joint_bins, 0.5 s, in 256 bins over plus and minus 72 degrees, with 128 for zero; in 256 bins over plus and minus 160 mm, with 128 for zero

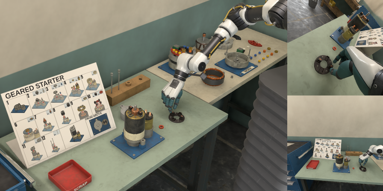R joints -38 62 104 67 -23 -20, 287 -442 43, 1 0 -100, 92 40 1, 9, tips 15 30 124, 15 64 126, 7 43 74, -10 40 66, -22 39 59. Torso joints 449. Base. Camera 1197 760 1107, -44 -71 -56, -86 50 5

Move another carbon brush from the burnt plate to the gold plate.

132 124 126 130 123 122 25 128 128 128 128 128 128 128 128 128 128 128 128 128 128 128 128 128 128 128
